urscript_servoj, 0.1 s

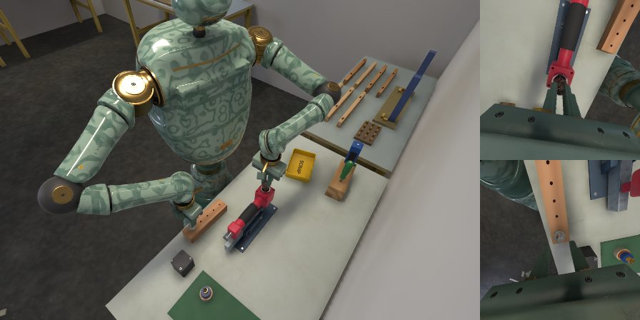R joints 62 65 -106 133 -154 83 -47, 241 -261 131, -2 0 -100, 98 18 -2, 36. L joints 75 19 -97 110 -142 101 -17, 342 26 205, 2 -1 -100, -98 -19 -2, 12. Torso joints 463. Base. Camera 682 -433 968, -48 45 -75, 67 74 2
servoj([1.0878, 1.1347, -1.8538, 2.3241, -2.6937, 1.4471, -0.8170]) # right
rq_move(171) # right
servoj([1.3161, 0.3269, -1.6897, 1.9179, -2.4741, 1.7632, -0.3006]) # left
rq_move(227) # left
set_torso([0.463])
set_base([0.000, 0.000, 0.0000])

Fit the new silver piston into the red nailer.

servoj([1.0609, 1.1158, -1.8577, 2.2954, -2.7105, 1.4249, -0.7985]) # right
rq_move(180) # right
servoj([1.3463, 0.3325, -1.6746, 1.9399, -2.4508, 1.7865, -0.3033]) # left
rq_move(255) # left
set_base([0.000, 0.000, -0.0003])
